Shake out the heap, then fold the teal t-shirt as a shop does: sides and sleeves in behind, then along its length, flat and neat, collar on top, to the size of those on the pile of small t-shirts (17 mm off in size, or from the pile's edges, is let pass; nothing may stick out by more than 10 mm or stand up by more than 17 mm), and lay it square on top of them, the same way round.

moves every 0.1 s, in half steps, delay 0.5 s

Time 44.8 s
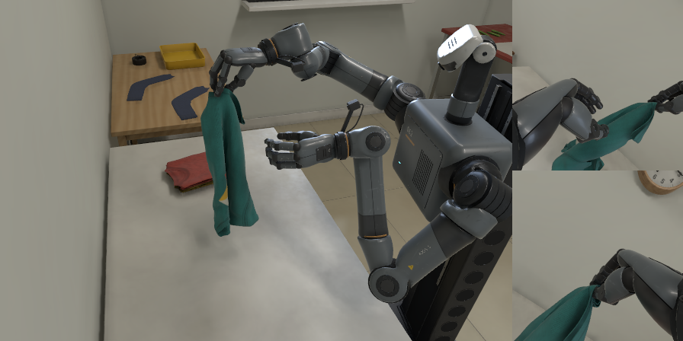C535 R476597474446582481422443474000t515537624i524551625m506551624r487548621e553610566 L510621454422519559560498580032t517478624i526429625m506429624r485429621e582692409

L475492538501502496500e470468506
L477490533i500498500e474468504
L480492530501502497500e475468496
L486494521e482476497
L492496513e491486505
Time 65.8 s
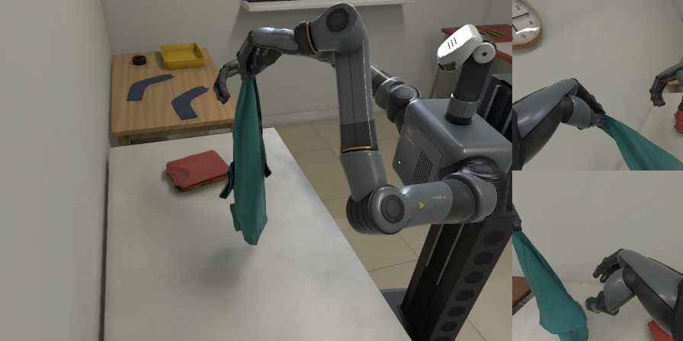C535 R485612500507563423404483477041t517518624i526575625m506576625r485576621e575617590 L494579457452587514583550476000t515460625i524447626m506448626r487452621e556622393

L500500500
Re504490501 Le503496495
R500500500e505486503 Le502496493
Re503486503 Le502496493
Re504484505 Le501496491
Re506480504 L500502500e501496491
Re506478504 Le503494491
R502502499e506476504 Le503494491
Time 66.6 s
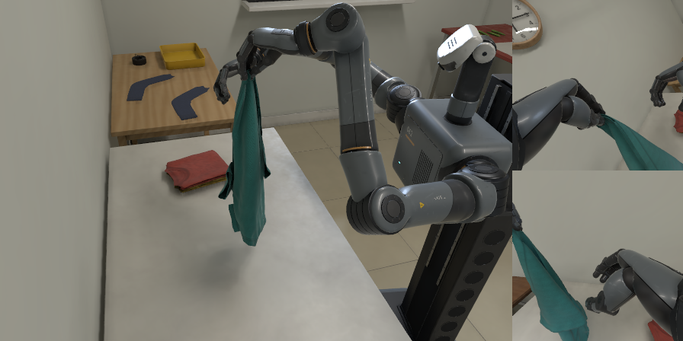C535 R485612500507563423404483477041t517518624i526575625m506576625r485576621e576616590 L494579457452587514583550476000t515460625i524447626m506448626r487452621e557622393

Re506472504 Le503492491
Re506472504 Le504492488
Re504474505 Le505492490
Re504470505 Le507490489
Re506466504 Le508488487
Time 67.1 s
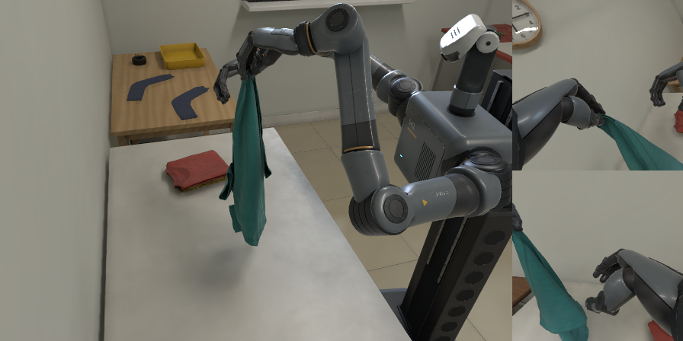C535 R485612500507563423404483477041t517518624i526575625m506576625r485576621e577611591 L494580457452587514583550476000t515460625i524447626m506448626r487452621e557620391

Re503468503 Le509490489
Re503470503 Le509490489
Re503470503 Le509488491
Re503470503 Le509488491
R502500499e501470504 Le509488491
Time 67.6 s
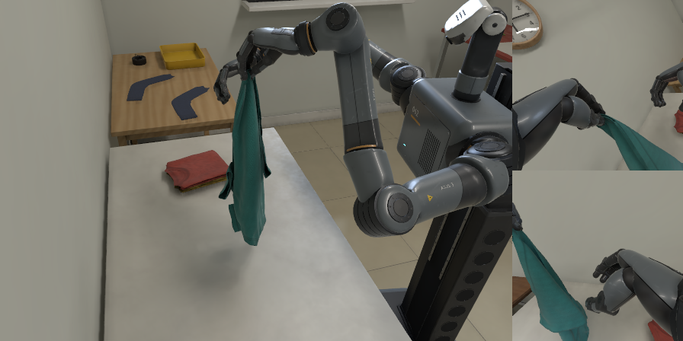C535 R485612500507564423404483477041t517518624i526575625m506576625r485576621e578603592 L494579457452587514583550476000t515460625i524447626m506448626r487452621e558618388

Re501470502 Le511486490
R502500499498500501500e501468502 Le511486490
Re501470502 Le512486492
R501500502e498470501 Le512486492
Re498474501 L500498500e512486492
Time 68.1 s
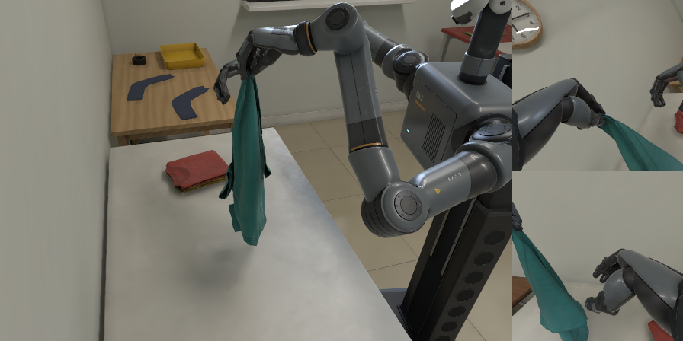C535 R485612500507563423404483477041t517518624i526575625m506576625r485576621e578594593 L494579457452587514583550476000t515460625i524447626m506448626r487452621e561615385

R500498500e498482501 Le509490495
Re498486501 Le507492496
hold
Re500492500 Le504494499
L500498500
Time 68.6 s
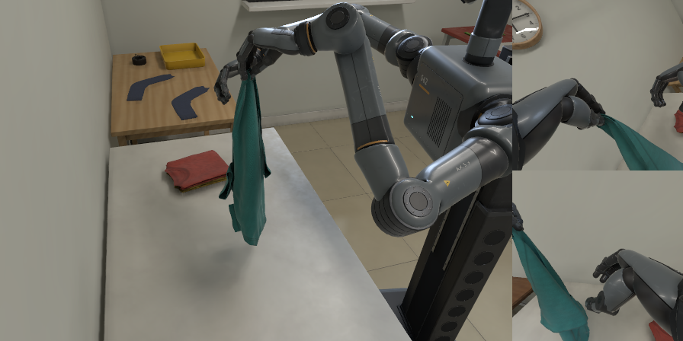C535 R485612500507563423404482477041t517518624i526575625m506576625r485576621e579586594 L494579457452587514583550476000t515460625i524447626m506448626r487452621e564611382

hold
hold
hold
hold
hold
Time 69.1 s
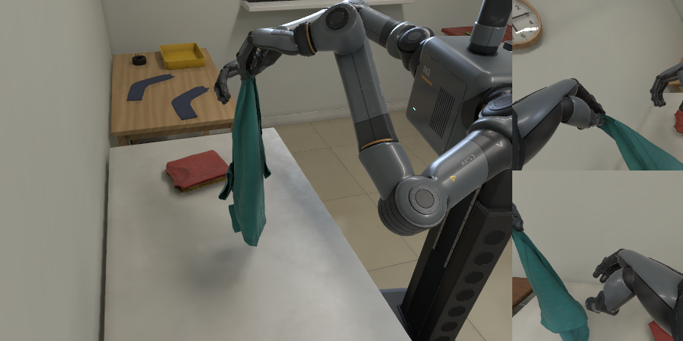C535 R485612500507563423404482477041t517518624i526575625m506576625r485576621e578582594 L494580457452587514583550476000t515460625i524447626m506448626r487452621e566609381

R503500501500502500500t500501500i500498500m500498500r500499500 L502498499500496500500
R504502501499504498500i500499500m500499500r500496500 L502498499499492498500
R504504501497506499500t500507499i500496499m500497499 L502500499501490496500
R505506503496508499500t500502500i500497500m500497500r500498500 L502500499503486495500
R505508503495510497500t500503500m500498500r500499500 L502500499502482493500
R505508503495512497500t501509498i500494499m500496499 L502500499500480494500
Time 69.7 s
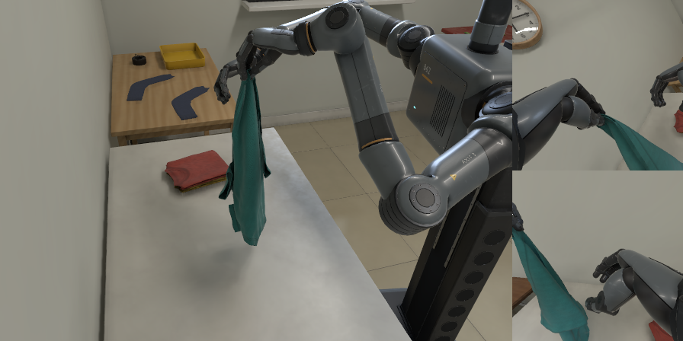C535 R485612500507563423404482477041t517518624i526575625m506576625r485576621e578582594 L494579457452587514583550476000t515460625i524447626m506448626r487452621e566609381

R506510504496514499500t500502500i500499500m500499500 L502500499500480494500
R509508501496512499500t500498500i500501500 L501500497501480491500
R509508497495510497500t499495501 L501500497501478491500
R509510497495512497500m500501500e511530509 L502500499500478494500
R509512497493512498500i500501500 L500500500500480494500
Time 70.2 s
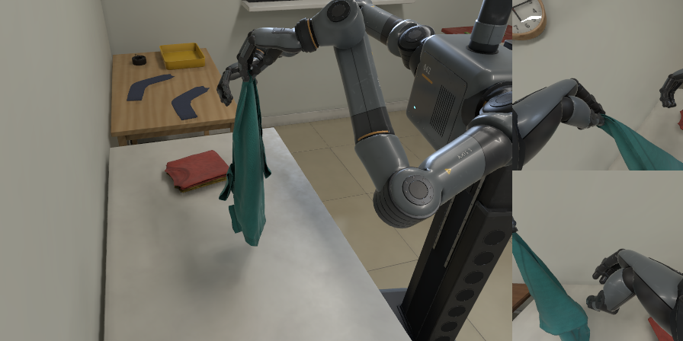C535 R486613500502560420403484485033t517522623i526571625m506572625r485572621e580580595 L494580456455589509588546488000t515460625i524447626m506449626r487452621e564607384

R509510497493512498500 L499500498501480491500
R510510499495512497500 L501500497501480491500
R510508499496512499500 L502500499502480493500
R509510497494512500500 L501500497502478493500
R510510499493512498500 L501500497499478492500e489476516
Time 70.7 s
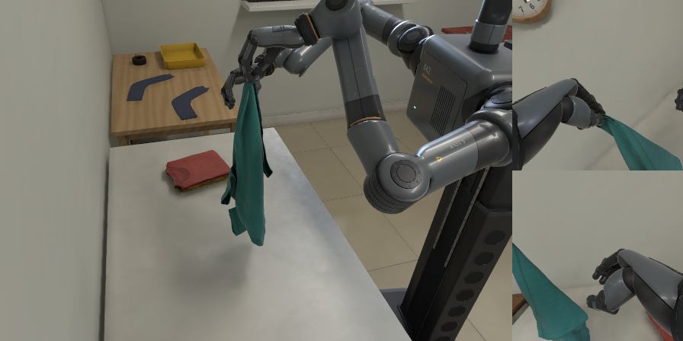C535 R487616500495558419401485495033t517522623i526571625m506571625r485572621e583582596 L495580456460592502591540505000t515460625i524447626m506449626r487452621e560603389

R510510499495512497500 L502502499499480492500e494458500
R509510497495512497500 L502500499501480491500e501434483
R511510494495512497500e506522498 L501500496502480493500e505416477
R511512496496512499500e511540496 L501500496502480493500e505416484
R511512496496510499500 L501500497502480493500e508426493
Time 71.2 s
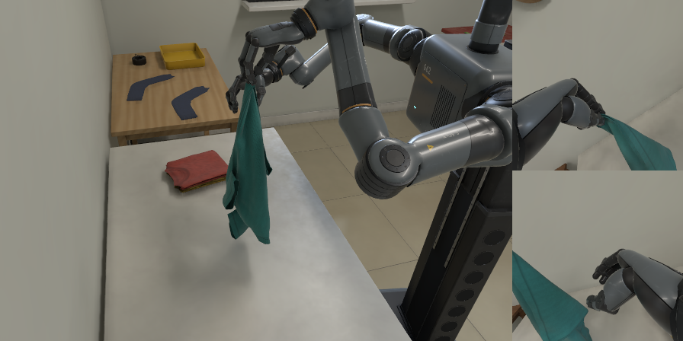C535 R490619499486553416401487509034t517522623i526572625m506572625r485572621e587596598 L495580455468595495591532526000t515460625i524447626m506449626r487452621e556599395

R511512496495510497500 L501500497501478491500e508436499
R509510497493512498500 L501500497502480493500e508440506
R511512496494512500500 L499500498503480495500e509446508
R513512496496512499500 L501500497504478494500e509450509
R513512496496512499500 L503500495505478496500e509456509
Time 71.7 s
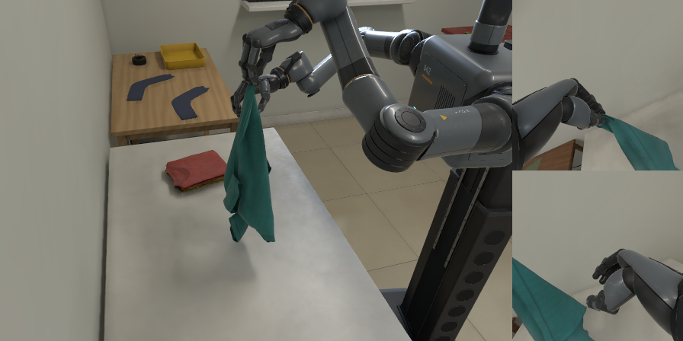C535 R492622499478550416403489520034t517522623i526572625m506572625r485572621e591606598 L495581454476596490587526542000t515460625i524447626m506449626r487452621e556581392

R513512494494512502500 L501500496506480498500e508464510
R512512492494514502500 L501500497505480496500e508466512
R512512492494514502500 L501500497505478496500e508464516
R514512491494512500500 L501500497506478498500e508468516
R516512491494512500500 L501500497504478499500e508470516
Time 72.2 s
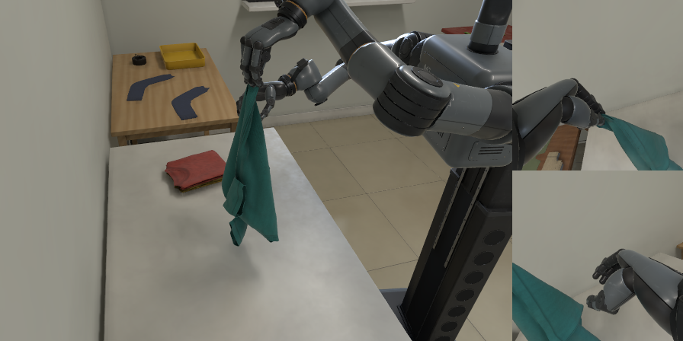C535 R495625498468545417406492532034t517522623i526572625m506572625r485572621e595618595 L496582453484598489577519561000t516460625i524447626m506449626r487452621e559565394

R516512491494512502500 L501500497503480497500e506472519
R516514491494512502500 L501500496505480496500e508474516
R515514489494512500500 L501502496505478496500e506476519
R515512489494512500500 L501502497506478498500e506478519
R515514489496512501500 L501502497506478498500e506478519
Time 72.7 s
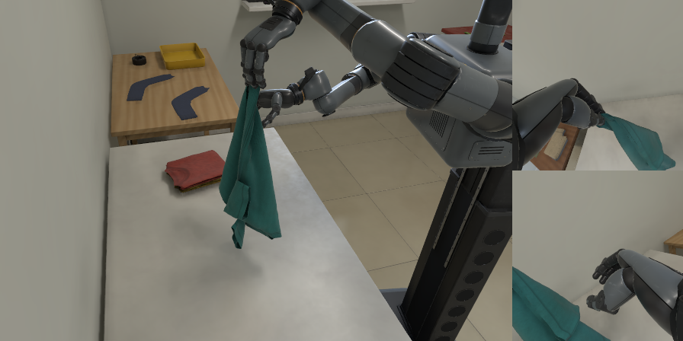C535 R498629496457540419410493544034t517522623i526572625m506572625r485572621e599631589 L496582452489599491563514577000t516460625i524447626m506449626r487452621e561555397

R517514488496512501500 L501500496505480496500e506480519
R516512486494514500500 L501500497503480497500e504482520
R516514486494514500500 L501502497504478499500e504484520
R516514486494512502500 L501502496506478498500e506484519
R517514488494512502500 L501500496505478496500e506486519
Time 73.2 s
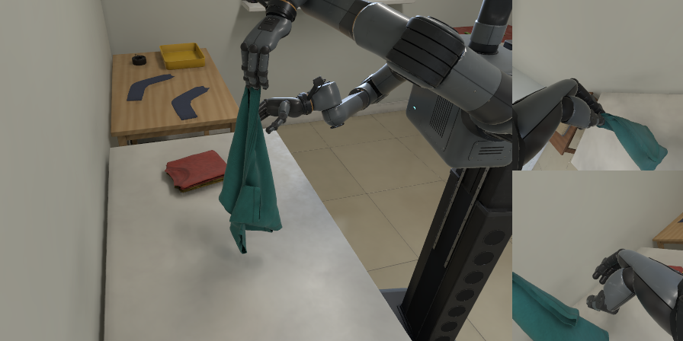C535 R502633494447536423416495555034t517522623i526572625m506572625r485572621e605642582 L496583451493600493546509588000t516459625i524447626m506449626r487452621e563548402

R518514485494512500500 L501500497503480497500e504486520
R515512487494510502500e522522465 L501502497503482497500e504488518
R513510489496508501500e520518470 L501502497504484499500
R512506492496508501500e513512481 L501500497504488499500e504494511
R508504493e506506487 L501500497502492499500
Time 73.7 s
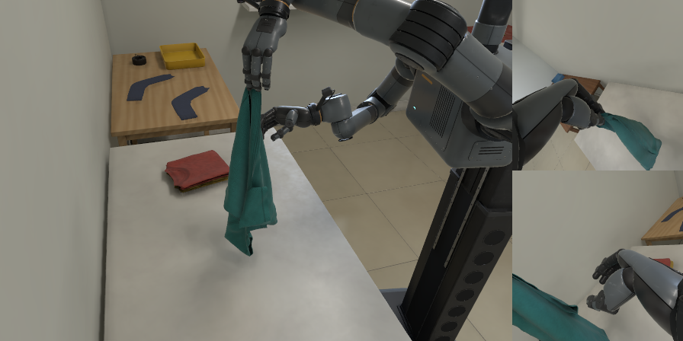C535 R506636490438531428424497565034t517522623i526572625m506572625r485572621e610650573 L497583451497600497527504596000t516459625i524447626m506449626r487452621e564544407

R503504497500502500500 L502498499502496499500
L500500500500498500500
R500500500
L500500500
hold
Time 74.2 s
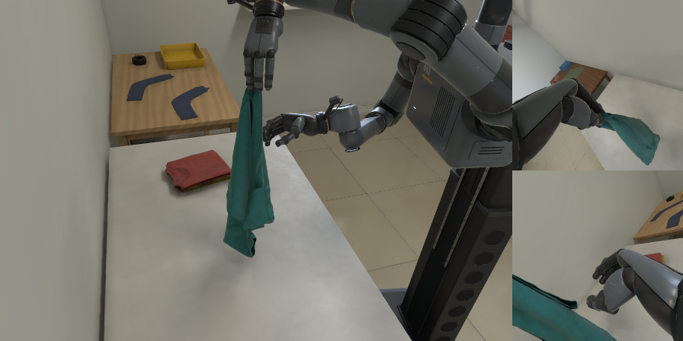C535 R510639488431528433430499571034t517522623i526572625m506572625r485572621e615655565 L497584450499600500513500599000t516459625i524447626m506449626r487452621e565541412

hold
hold
hold
hold
hold
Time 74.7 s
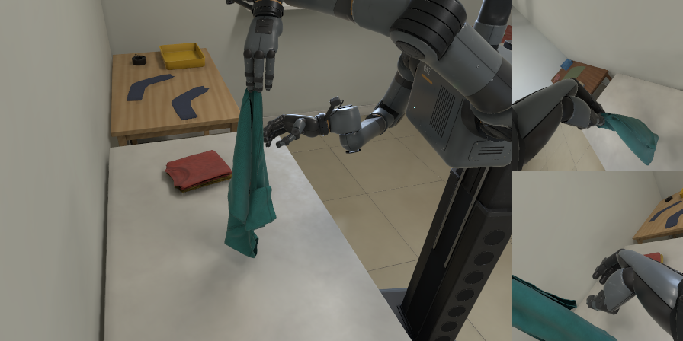C535 R510639487431528433431500572034t517522623i526572625m506572625r485572621e616656564 L497584450500600500511500599000t516459625i524447626m506449626r487452621e565541412

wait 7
R497502497498498501500
R491504492498494501500
R485506488498490501500
R480508484498486501500
R474508479498482501500
R473510477497482503500
R473512477497482503500e470490510
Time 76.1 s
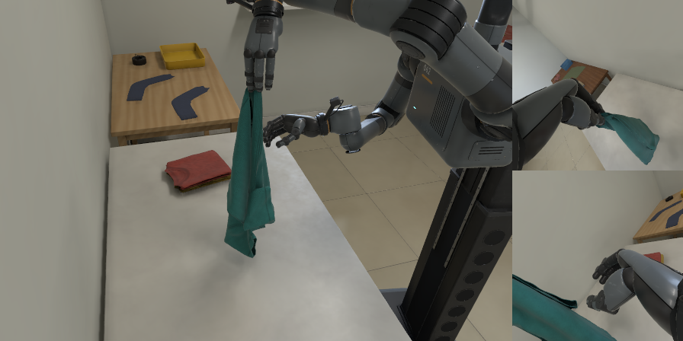C535 R510639487431528433430500572034t517522623i526572625m506572625r485572621e616656564 L497584450499600500511500599000t516459625i524447626m506449626r487452621e565541412

R472512478496480501500
R471510476496480501500
R472510478497480503500
R476510478499482503500
R479508482498486501500
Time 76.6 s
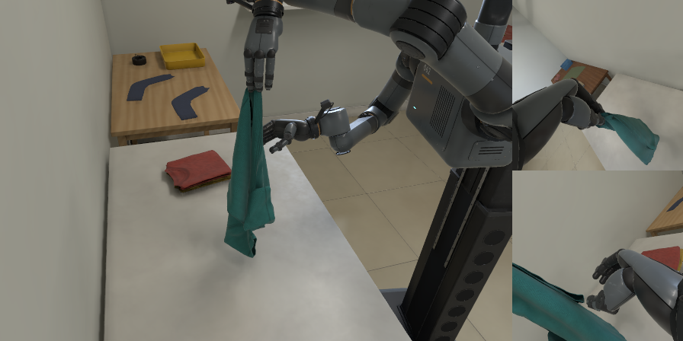C535 R504642482441525423421500561034t517522623i526572625m506572625r485572621e610655565 L497584450499600500511500599000t516459625i524447626m506449626r487452621e565541412

R485506486498490501500
R491504491498492501500
R494502496
hold
hold
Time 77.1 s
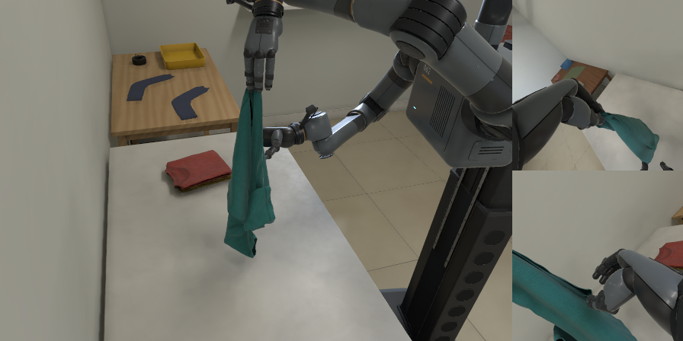C535 R497645475455521413411500546034t517522623i526572625m506572625r485572621e602652567 L497584450499600500511500599000t516459625i524447626m506449626r487452621e565541412

hold
hold
hold
hold
hold
hold
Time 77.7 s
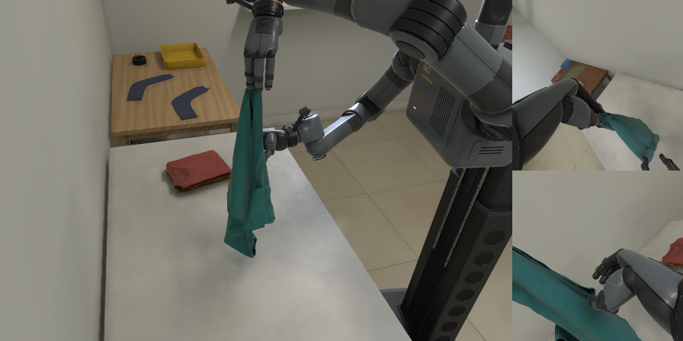C535 R494646473461520410408500540034t517522623i526572625m506572625r485572621e598652566 L497584450499600500511500599000t516459625i524447626m506449626r487452621e565541412

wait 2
R501500496
R499500492
R499500490
R497500486
R497500484e487500494
R494500483
R493500485
R490500489
R488500489
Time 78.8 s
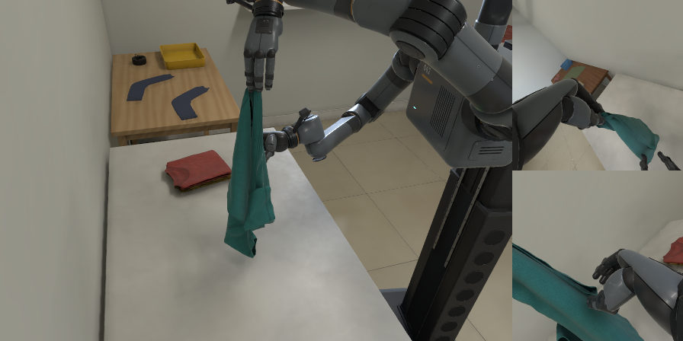C535 R494646471461520410408500540034t517522623i526572625m506572625r485572621e598652565 L497584450499600500511500599000t516459625i524447626m506450626r487452621e565541412

R488500489
R487500492
R487500494
R490498495
R492500496
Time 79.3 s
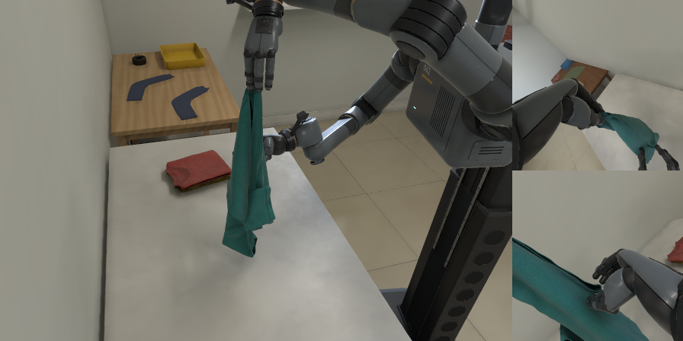C535 R492646467461520410408500540034t517522623i526572625m506572625r485572621e595653562 L497584450499600500511500599000t516459625i524447626m506450626r487452621e565541412

hold
hold
hold
hold
hold
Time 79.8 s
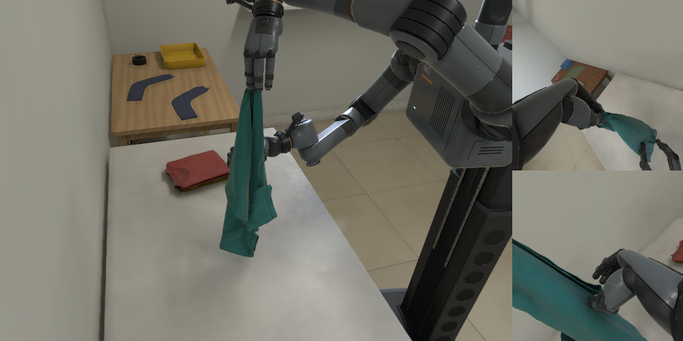C535 R489646465461520410408500540034t517522623i526572625m506572625r485572621e592653560 L497584450499600500511500599000t516459625i524447626m506450626r487452621e565541412

hold
hold
hold
hold
hold
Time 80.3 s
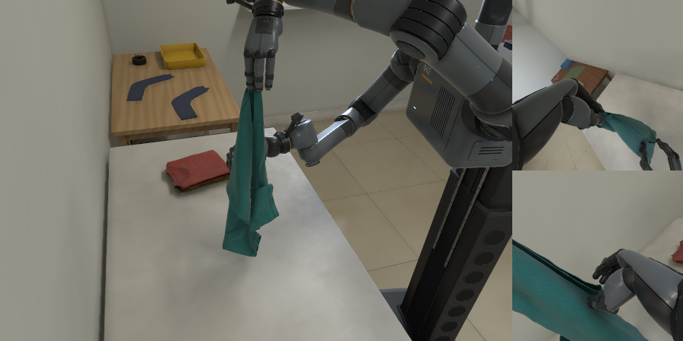C535 R488646465461520410408500540034t517522623i526572625m506572625r485572621e591653559 L497584450499600500511500599000t516459625i524447626m506450626r487452621e565541412

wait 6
R497498497
R491498492
R491498491
R491500492
R494500496
hold
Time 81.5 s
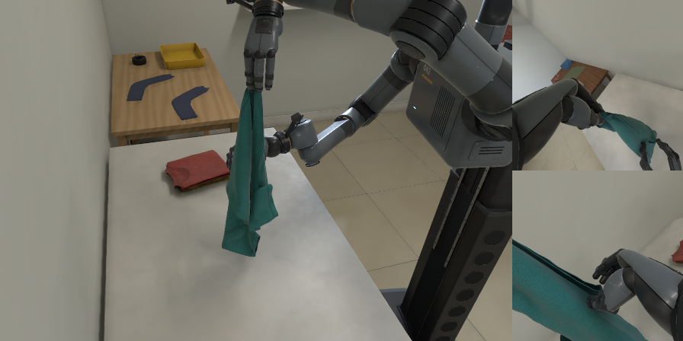C535 R488646465461520410408500540034t517522623i526572625m506572625r485572621e591653559 L497584450499600500511500599000t516459625i524446626m506450626r487452621e565541412

hold
hold
hold
Rt500501500m500499500r500499500
Rt500505500i500496500m500495500r500495500
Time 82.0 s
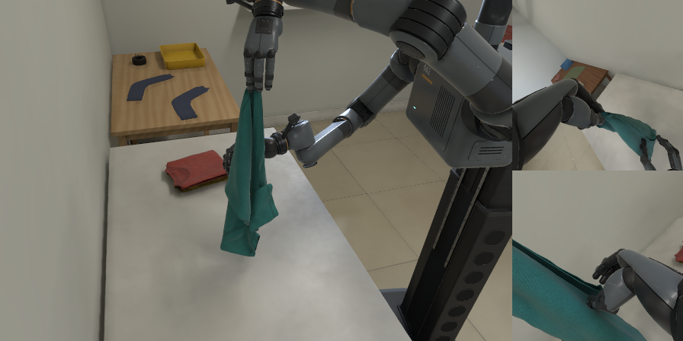C535 R486646463461520410408500540034t517522623i526572625m506572625r485572621e589653557 L497584450499600500511500599000t516459625i524446626m506450626r487452621e565541412

hold
Rt500504500i500496500m500495500r500495500
Rt500504500i500496500m500495500r500495500
Ri500496500m500495500r500495500
Rt500503500i500496500m500495500r500495500
Rt500504500i500495500m500495500r500495500
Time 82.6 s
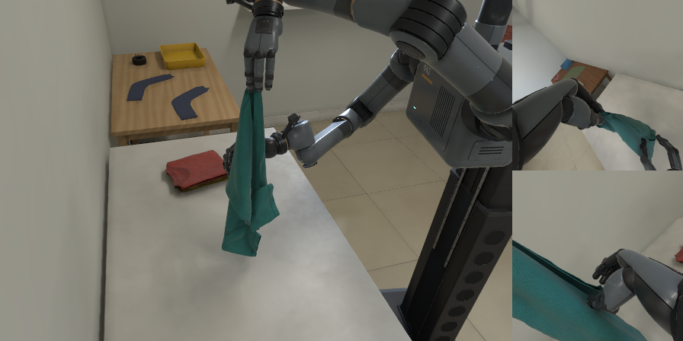C535 R486646463461520410408500540031t517523623i526571625m506570625r485571621e589653557 L497584450499600500511500599000t516459625i524446626m506450626r487452621e565541412

Rt500504500i500495500m500495500r500495500
Rt500504500i500495500m500495500r500494500
Rt500504500i500495500m500495500r500494500
Rt500504500i500495500m500495500r501494500
Rt500504500i500495500m500495500r501494500
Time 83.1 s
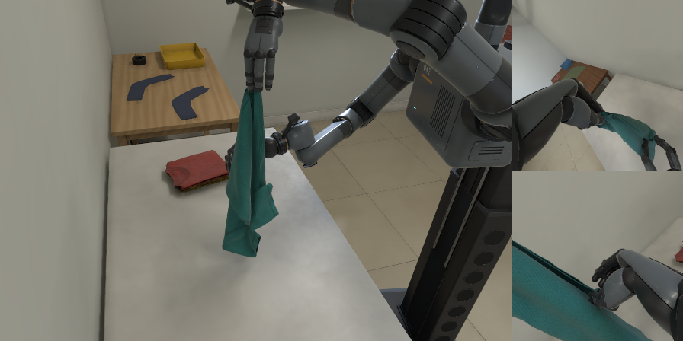C535 R486646463461520410409500540018t517529623i525564625m506562625r486562621e589653557 L497584450499600500511500599000t516459625i524446626m506450626r487452621e565541412

Rt500504500i500495500m500494500r501494500
Rt500504500i499495500m500494500
Rt500505500i499494499
Rt500506500i499494499
Rt500505499m500498499
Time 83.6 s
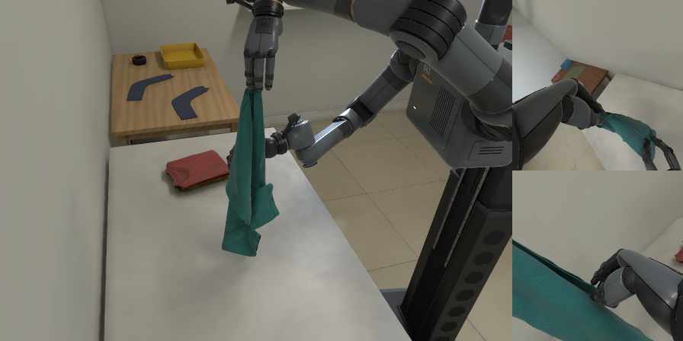C535 R486646463461520410409500540006t517534623i524558625m506555625r487555621e589653557 L497584450499600500511500599000t516459625i524446626m506450626r487452621e565541412

Rt501512496i499492497m500496497
Rt502520493i499488496m500494497
Rt503525490i499486494m500493496
hold
hold
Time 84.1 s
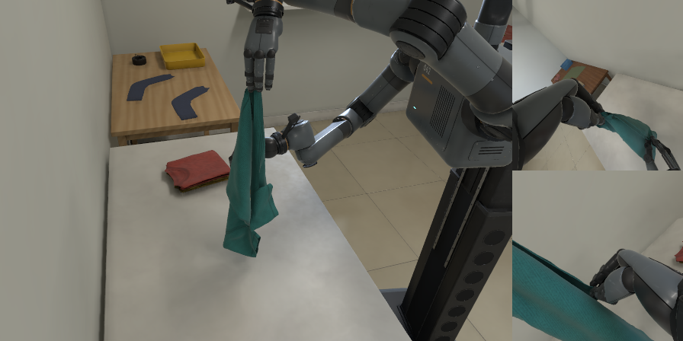C535 R486646463461520410409500540000t516537624i524552625m506549626r487548621e589653557 L497584450499600500511500599000t516459625i524446626m506450626r487452621e565541412

Rt504523491
hold
hold
hold
hold
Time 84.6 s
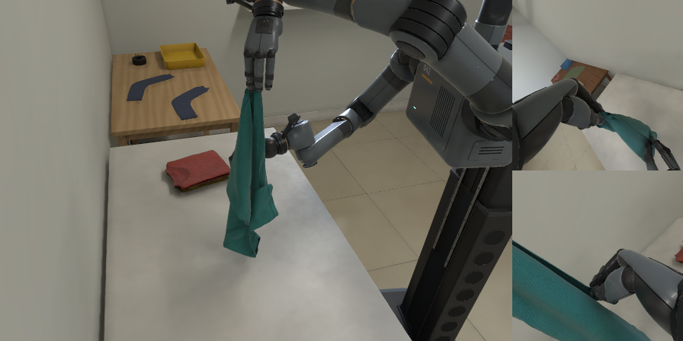C535 R486646463461520410409500540000t515538624i524550625m506548625r487548621e589653557 L497584450499600500511500599000t516459625i524446626m506450626r487452621e565541412

R499498503503496501500 L503500501e505492503
R498498507508494504500 L507500502500502500500e509486501
R495496510510490505500 L509502503500506500500e512486498
R492494513512488504500 L511502503500508500500e513486496
R491490516517484507500 L514502504500508500500e513484496
R489488516520482508500 L516502503500508500500e515484495
R489488516519482506500 L516502505500510500500e515484495
R487486519519482506500 L516504505500510500500e515484495
R487482519520482508500 L518504503500508500500e515484495
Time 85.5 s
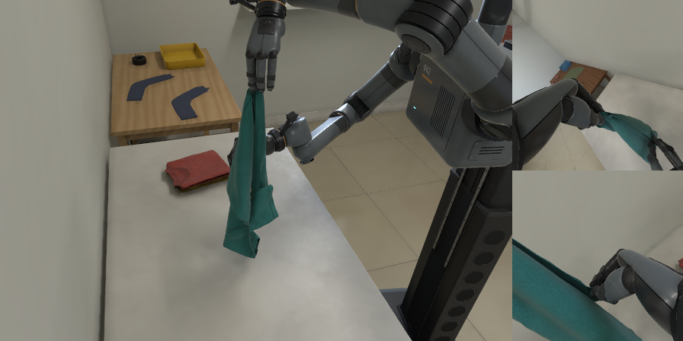C535 R485645465465524409406496535000t515538624i524550625m506548625r487548621e587650561 L498584450499600500514500599000t516459625i524446626m506450626r487452621e567538412

R489482516520482508500 L518502504500508500500e515484495
R489482516519482506500 L516502505499510498500e516484497
R487482517519482506500 L516504503501510497500e516486497
R487480517518482509500 L516504503500508500500
R487478517518480509500 L516502503500508500500
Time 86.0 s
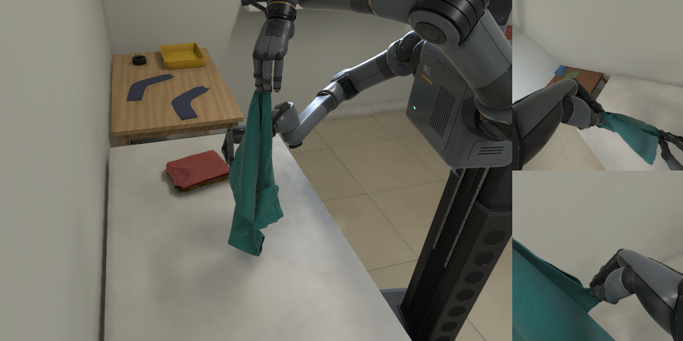C535 R482642469478538410403484517000t515538624i524550625m506548625r487548621e577635573 L503585452499600500522500598000t516459625i524446626m506450626r487452621e571534411

R487476517520480508500 L516502505500510500500
R485474518520482508500 L516504505500510500500
R485474518519482506500 L516504505500510500500
R487472517519482506500 L516502503500510500500
R489470516520482508500 L516502503500508500500
